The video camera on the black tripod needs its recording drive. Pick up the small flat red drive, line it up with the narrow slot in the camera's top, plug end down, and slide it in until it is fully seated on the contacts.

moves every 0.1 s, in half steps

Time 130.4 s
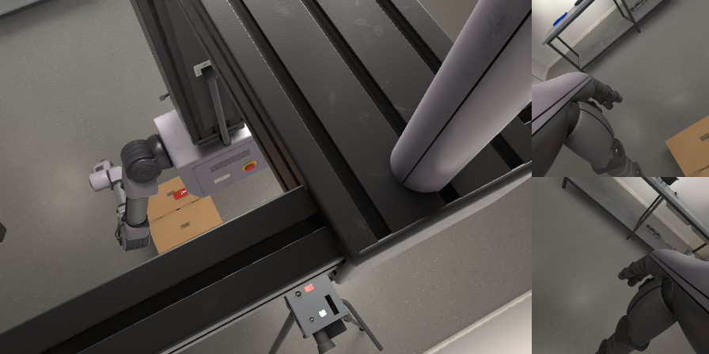C568 R385922529500600500455500589096t515488623i526605624m505606625r484606622l460602603e454822477 L326922427500600500545500411096t515512623i526395624m505394625r484394622l460398603e381850342

hold
B501501498
B502505494
B504511487
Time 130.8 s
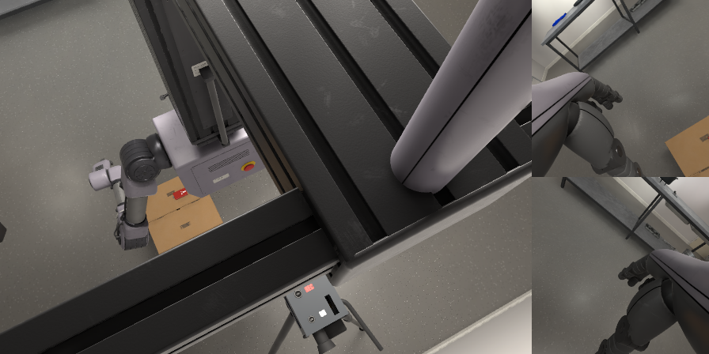C568 R386922530500600500456500590096t515488623i526605624m505606625r484606622l460602603e453822477 L325923429500600500544500410096t515512623i526395624m505394625r484394622l460398603e380850343

B506517480
B508523474
B510528468
B513532462
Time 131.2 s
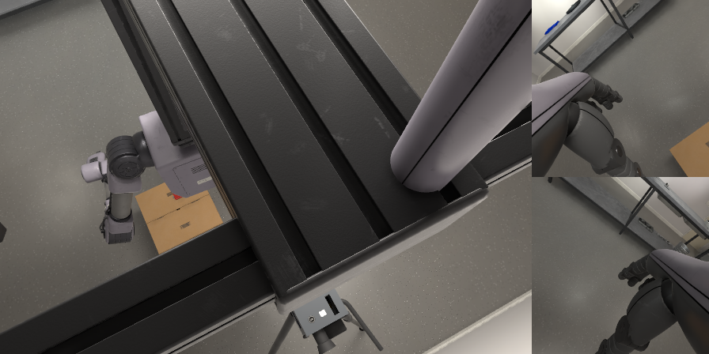C568 R386922534500600500464500593096t515488623i526605624m505606625r484606622l460602603e450822476 L317922438500600500536500407096t515512623i526395624m505394625r484394622l460398603e367850348

B515537456
B517542450
B519546446
B521549441
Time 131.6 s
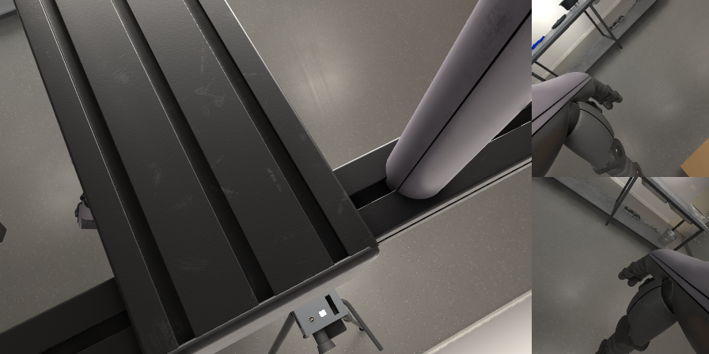C568 R389923543500600500478500598096t515488623i526605624m505606625r484606622l460602603e443822476 L307923458500600500522500402096t515512623i526395624m505394625r484394622l460398603e343850360

B523554435
B524557432
B525560428
B527563425
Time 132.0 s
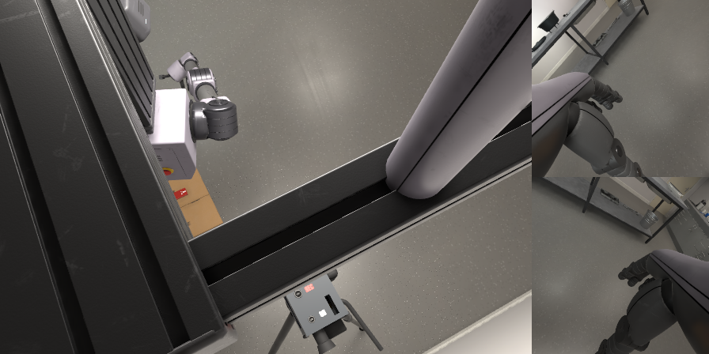C568 R395923553500600500499500600096t515488623i526605624m505606625r484606622l460602603e434822476 L296923488500600500501500400096t515512623i526395624m505394625r484394622l460398603e313850384

B528564423
B529565421
B530568417
B530570416
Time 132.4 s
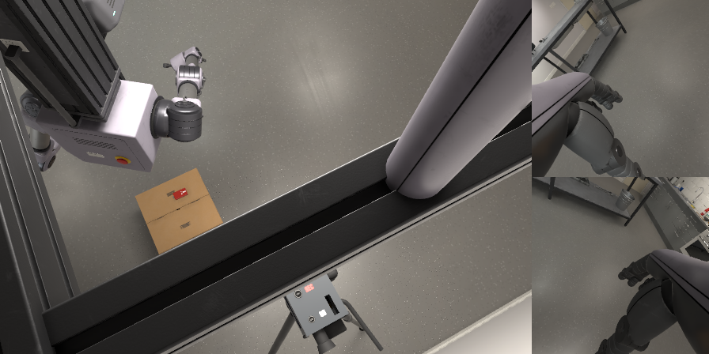C568 R403922564500600500522500598096t515488623i526605624m505606625r484606622l460602603e424822480 L293922523500600500478500402096t515512623i526395624m505394625r484394622l460398603e284850418

B531570416
B531570416
B530568419
B530567419
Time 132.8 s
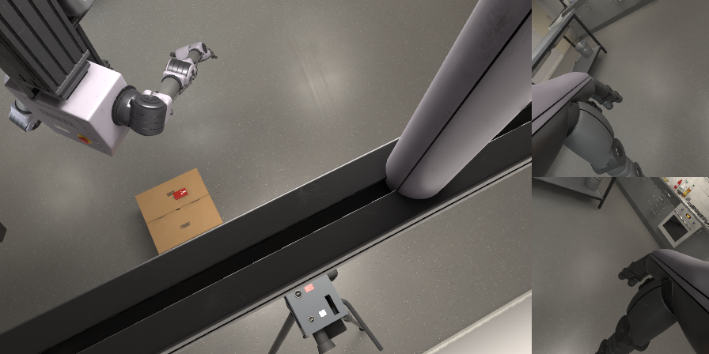C568 R415923572500600500545500589096t515488623i526605624m505606625r484606622l460602603e414822486 L298923560500600500455500411096t515512623i526395624m505394625r484394622l460398603e264850460

B530567418
B528565422
B527564424
B526560428
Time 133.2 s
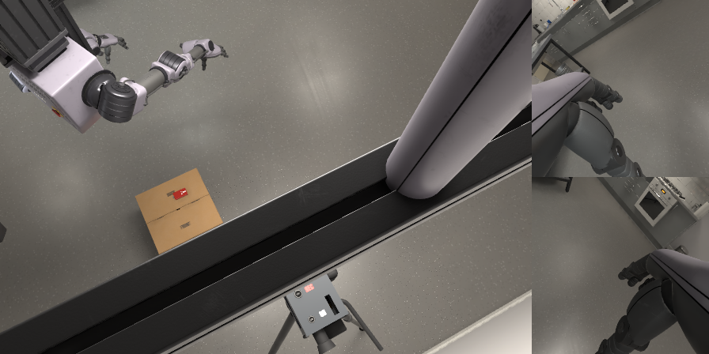C568 R427922578500600500565500576096t515488623i526605624m505606625r484606622l460602603e407822494 L310922593500600500435500424096t515512623i526395624m505394625r484394622l460398603e254850504

B524557431
B523554434
B521551439
B520548443
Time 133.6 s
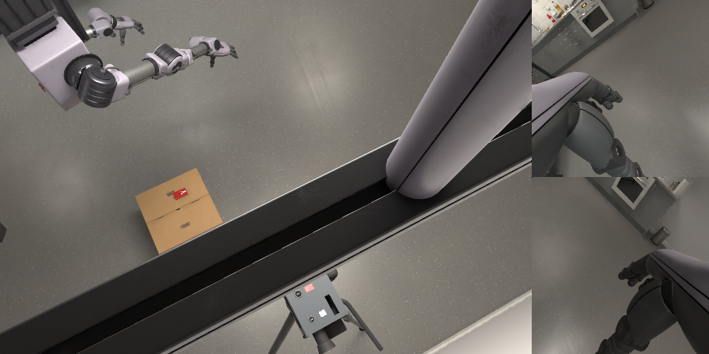C568 R439922580500600500578500563096t515488623i526605624m505606625r484606622l460602603e402822501 L327922617500600500422500437096t515512623i526395624m505394625r484394622l460398603e255850541

B518543449
B516540453
B513534460
B511529465
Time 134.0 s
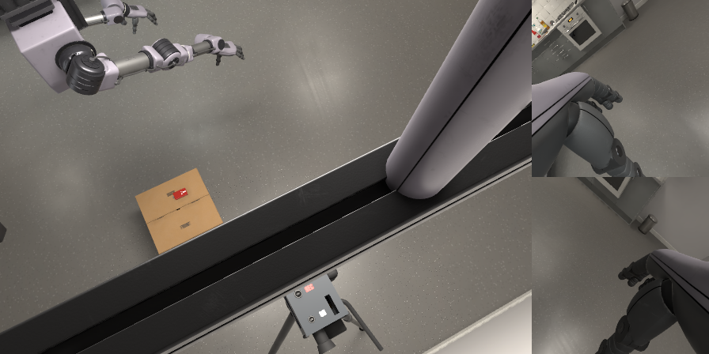C568 R446922580500600500586500552096t515488623i526605624m505606625r484606622l460602603e400822507 L340922632500600500414500448096t515512623i526395624m505394625r484394622l460398603e259850568

B509524471
B507520477
B505514484
B503508491
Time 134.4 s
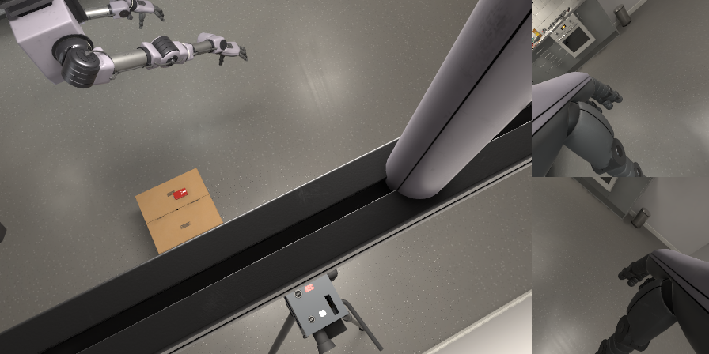C568 R450922580500600500589500546096t515488623i526605624m505606625r484606622l460602603e399822510 L347922638500600500411500454096t515512623i526395624m505394625r484394622l460398603e263850581

hold
hold
hold
hold
hold
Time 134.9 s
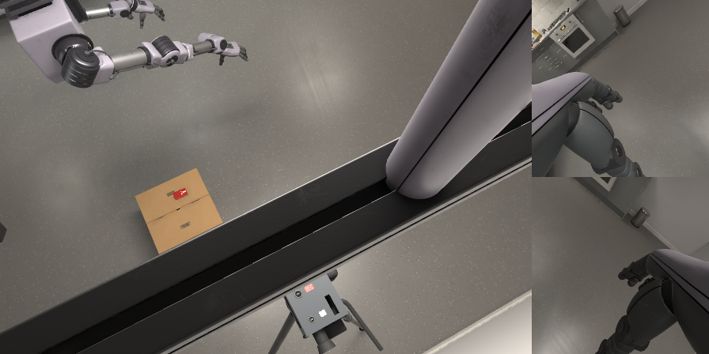C568 R450922579500600500589500546096t515488623i526605624m505606625r484606622l460602603e399822511 L347922638500600500411500454096t515512623i526395624m505394625r484394622l460398603e263850582

R500504500e500504500 L500504500
R500512500e500512500 L500512500e500512500
R500522500e500522500 L500522500e500522500
R500532500e500530500 L500530500e500532500
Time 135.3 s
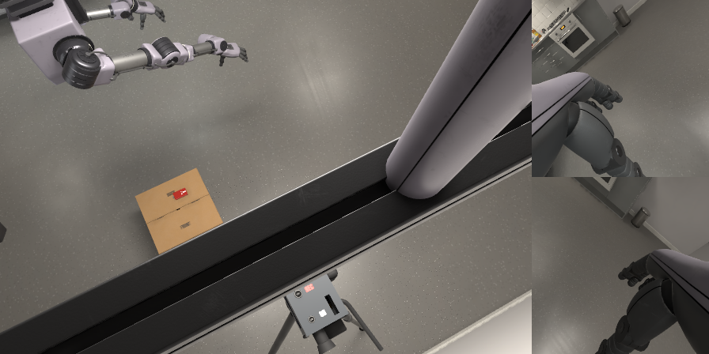C568 R450925579500600500589500546096t515488623i526605624m505606625r484606622l460602603e398825511 L347925638500600500411500454096t515512623i526395624m505394625r484394622l460398603e263852582

R500542500e494548497 L500540500e500540500
R500550500e478580487 L500550500e502544498
R500556500e476582484 L500556500e505548497
R500554500e489562492 L498552498e502548498
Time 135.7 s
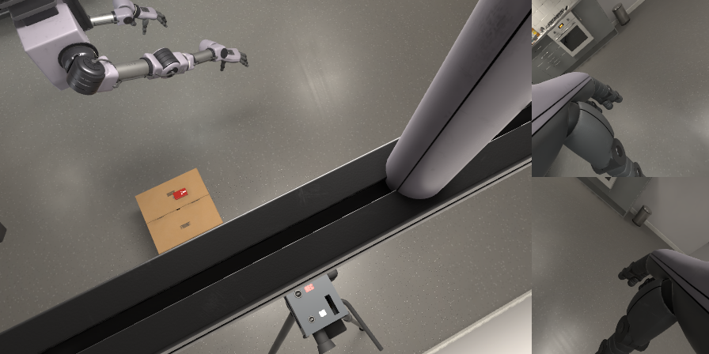C568 R450935579500600500589500546096t515488623i526605624m505606625r484606622l460602603e395839509 L347935638500600500411500454096t515512623i526395624m505394625r484394622l460398603e264862581

R504548503e498548498 L500548500e500546498
R502546502e500546500 L500544500e500544500
R500550502e498548500 L500548500e502546498
R502550502e500546500 L500548500e502546500
